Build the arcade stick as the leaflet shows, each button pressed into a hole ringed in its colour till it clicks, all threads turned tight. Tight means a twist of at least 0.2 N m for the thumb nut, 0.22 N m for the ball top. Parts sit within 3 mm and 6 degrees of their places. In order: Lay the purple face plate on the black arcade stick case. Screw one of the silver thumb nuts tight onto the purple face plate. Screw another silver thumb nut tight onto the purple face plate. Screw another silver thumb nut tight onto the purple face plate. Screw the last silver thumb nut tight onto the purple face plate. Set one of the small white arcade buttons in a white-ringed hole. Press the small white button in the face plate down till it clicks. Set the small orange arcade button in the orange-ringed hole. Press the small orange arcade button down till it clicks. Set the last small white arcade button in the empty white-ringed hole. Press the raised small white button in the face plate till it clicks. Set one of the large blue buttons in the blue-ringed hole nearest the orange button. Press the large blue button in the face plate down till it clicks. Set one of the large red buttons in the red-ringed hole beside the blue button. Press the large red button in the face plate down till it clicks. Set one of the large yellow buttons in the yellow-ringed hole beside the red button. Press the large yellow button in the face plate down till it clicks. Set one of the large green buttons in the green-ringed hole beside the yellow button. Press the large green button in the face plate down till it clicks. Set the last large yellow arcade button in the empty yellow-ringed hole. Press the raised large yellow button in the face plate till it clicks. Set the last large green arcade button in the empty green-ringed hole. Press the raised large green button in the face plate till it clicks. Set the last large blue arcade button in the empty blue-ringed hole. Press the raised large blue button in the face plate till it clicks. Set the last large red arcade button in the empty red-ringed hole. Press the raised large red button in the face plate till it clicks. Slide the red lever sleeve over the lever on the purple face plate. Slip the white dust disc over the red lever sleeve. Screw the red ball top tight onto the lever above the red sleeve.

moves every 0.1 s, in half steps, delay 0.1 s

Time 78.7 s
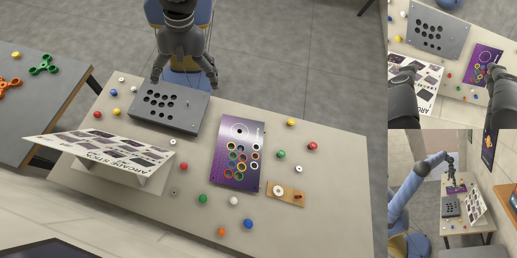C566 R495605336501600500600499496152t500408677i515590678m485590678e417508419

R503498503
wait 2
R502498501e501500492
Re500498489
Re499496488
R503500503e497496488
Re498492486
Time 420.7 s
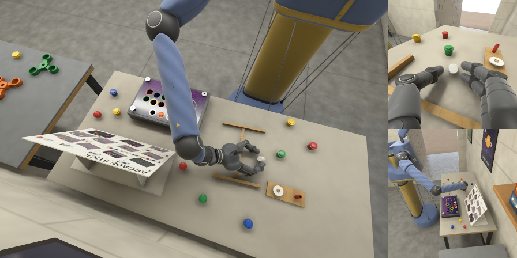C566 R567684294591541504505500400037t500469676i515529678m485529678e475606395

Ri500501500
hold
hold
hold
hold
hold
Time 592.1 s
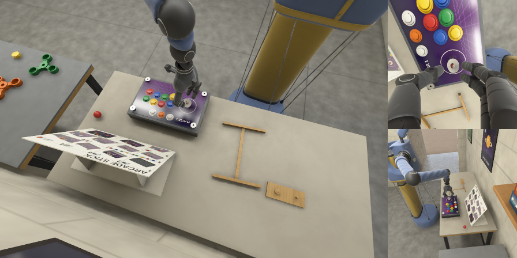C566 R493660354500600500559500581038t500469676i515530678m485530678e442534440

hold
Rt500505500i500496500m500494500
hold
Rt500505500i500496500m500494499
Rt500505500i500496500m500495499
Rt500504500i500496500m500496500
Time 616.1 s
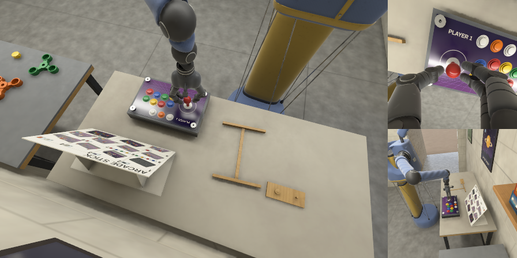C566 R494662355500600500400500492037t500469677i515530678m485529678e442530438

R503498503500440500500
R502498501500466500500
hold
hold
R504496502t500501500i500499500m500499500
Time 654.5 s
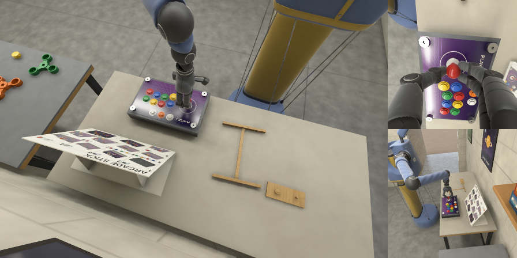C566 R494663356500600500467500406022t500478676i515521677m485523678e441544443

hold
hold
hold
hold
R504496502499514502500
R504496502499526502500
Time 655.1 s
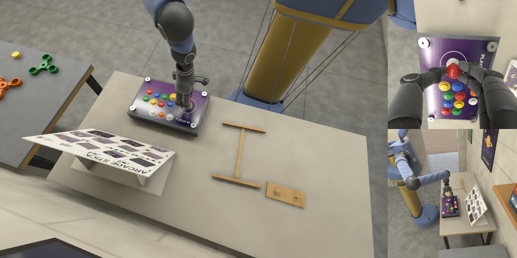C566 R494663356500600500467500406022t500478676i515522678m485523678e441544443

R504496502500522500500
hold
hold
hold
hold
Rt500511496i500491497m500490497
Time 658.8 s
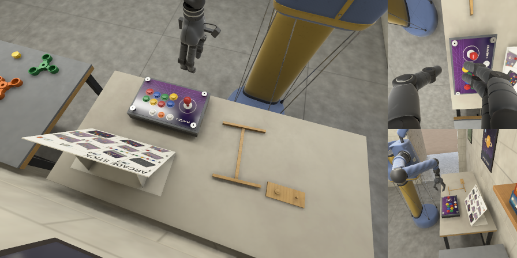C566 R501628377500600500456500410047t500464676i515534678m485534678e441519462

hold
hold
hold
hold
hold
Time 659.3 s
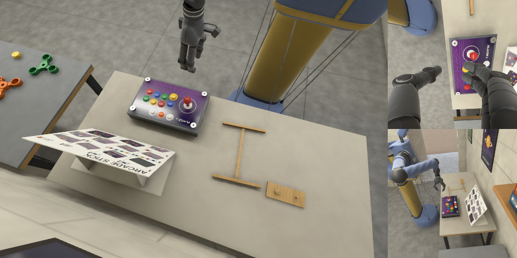C566 R501628377500600500456500410047t500464676i515534678m485534678e441519462

done
